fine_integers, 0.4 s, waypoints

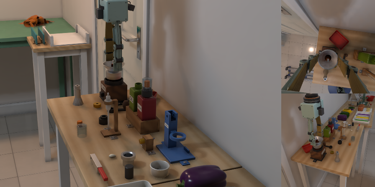R 805 358 155, 1 0 -100, 0 -100 0, 86. Camera 334 -1184 629, 33 88 -35, 94 -35 1
80453,35770,15511,-31407,-38,-89,8615

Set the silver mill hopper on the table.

79742,35231,24983,-31421,-38,-38,8097
